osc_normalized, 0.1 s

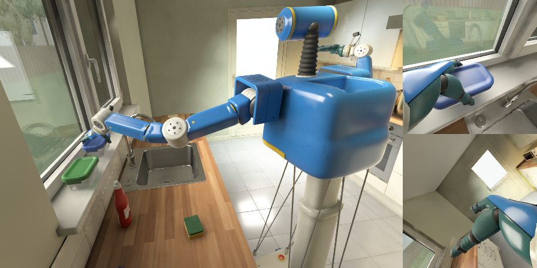R 408 -423 665, 55 84 1, 84 -55 0, 96, tips 15 -12 123, 21 106 124, 4 106 125. L 465 824 318, 59 -33 -74, -32 -94 16, 93, tips -1 -29 125, 23 -137 101, 4 -137 105. Base. Camera -629 694 737, 87 -30 -39, -35 -94 -5

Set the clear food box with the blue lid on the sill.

[0.000, 0.000, 0.000, 0.000, 0.000, 0.000, -1.00, 0.000, 0.000, 0.000, 0.000, 0.000, 0.000, 0.000, 0.000, 0.000, 0.002, 0.001, -0.015, 0.004, -0.005, 0.007, -0.63, 0.000, 0.000, 0.000, 0.000, 0.000, 0.000, 0.000, 0.000, 0.000, 0.000, 0.000, 0.000]
